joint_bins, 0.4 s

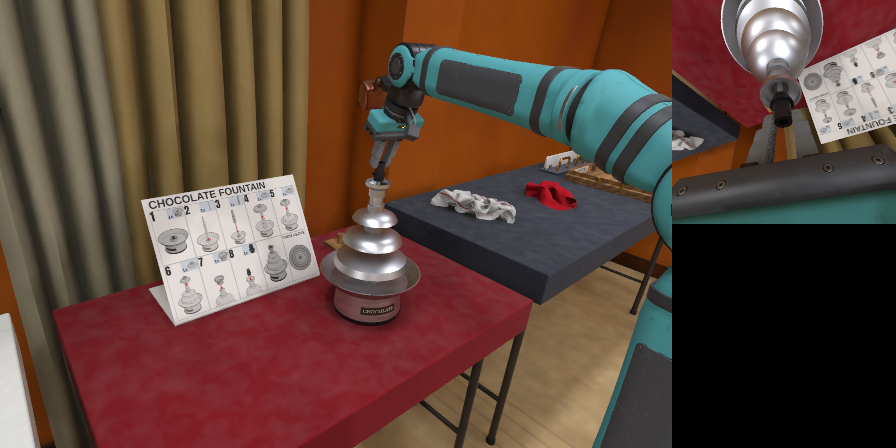R joints 0 -4 90 0 71 0, 700 0 387, 39 0 -92, 0 100 0, 21. Camera -94 521 637, 81 -43 -40, -44 -89 5

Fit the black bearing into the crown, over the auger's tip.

128 128 134 128 123 128 0
